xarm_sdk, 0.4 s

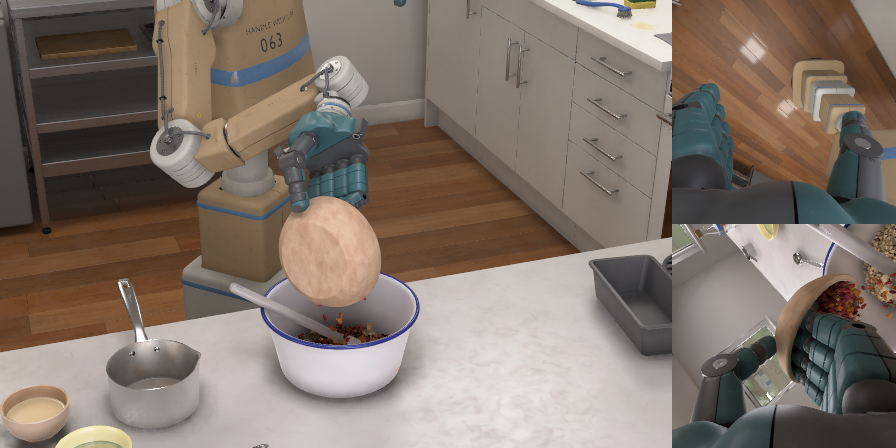R 527 -662 303, 22 -86 -46, 42 51 -75, 15, tips 0 -21 179, 43 19 183, 14 19 183, -14 19 183, -43 19 183. L 282 336 396, 0 1 -100, 0 -100 -1, 156, tips 0 97 180, 43 -93 183, 14 -93 183, -14 -93 183, -43 -93 183. Camera 1281 -2058 1058, -41 80 -44, 89 45 -1
right.set_servo_cartesian([526.8, -661.6, 303.3, -121.5, 28.1, 178.2])
right.set_gripper_position(80)
right.move_thumb(0.0, -21.2, 178.5)
right.move_index(42.7, 19.3, 182.8)
right.move_middle(14.2, 19.3, 182.8)
right.move_ring(-14.2, 19.3, 182.8)
right.move_little(-42.7, 19.4, 182.8)
left.set_servo_cartesian([282.5, 335.6, 395.8, -179.7, 0.1, -0.1])
left.set_gripper_position(850)
left.move_thumb(0.0, 96.6, 180.2)
left.move_index(42.7, -93.4, 183.4)
left.move_middle(14.2, -93.4, 183.4)
left.move_ring(-14.2, -93.4, 183.4)
left.move_little(-42.7, -93.4, 183.4)

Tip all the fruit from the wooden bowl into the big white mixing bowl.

right.set_servo_cartesian([530.3, -636.6, 299.2, -104.3, 26.0, 189.5])
right.set_gripper_position(3)
right.move_thumb(0.0, -3.5, 171.7)
right.move_index(42.7, 11.9, 180.6)
right.move_middle(14.2, 11.9, 180.6)
right.move_ring(-14.2, 11.9, 180.6)
right.move_little(-42.7, 10.7, 180.0)
left.set_servo_cartesian([282.2, 336.1, 395.6, -179.7, 0.1, 0.0])
